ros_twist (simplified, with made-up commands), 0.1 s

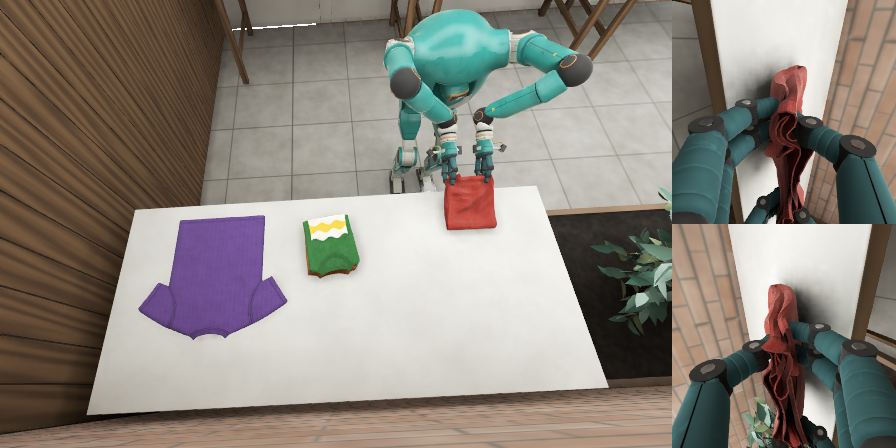R 557 -70 873, 91 1 -42, -42 0 -91, 3, tips 0 -10 144, 12 10 145, -12 10 146. L 552 61 866, 89 -2 -45, 45 0 89, 2, tips 0 8 143, 12 -11 145, -12 -10 145. Base. Camera 1227 -495 1963, -43 -1 -90, 5 100 -4

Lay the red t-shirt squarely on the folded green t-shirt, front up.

right_twist: {linear: {x: 0.025, y: -0.003, z: 0.064}, angular: {x: -0.04, y: 0.30, z: 0.00}}
right_gripper: {position: 0.000}
right_thumb: {thumb_x: 0.000, thumb_y: 0.000, thumb_z: 0.000}
right_index: {index_x: 0.000, index_y: 0.000, index_z: 0.000}
right_middle: {middle_x: 0.000, middle_y: 0.000, middle_z: 0.000}
left_twist: {linear: {x: 0.022, y: -0.004, z: 0.067}, angular: {x: 0.01, y: 0.29, z: 0.01}}
left_gripper: {position: 0.000}
left_thumb: {thumb_x: 0.000, thumb_y: 0.000, thumb_z: 0.000}
left_index: {index_x: 0.000, index_y: 0.000, index_z: 0.000}
left_middle: {middle_x: 0.000, middle_y: 0.000, middle_z: 0.000}
cmd_vel: {linear: {x: 0.000, y: 0.000}, angular: {z: 0.00}}
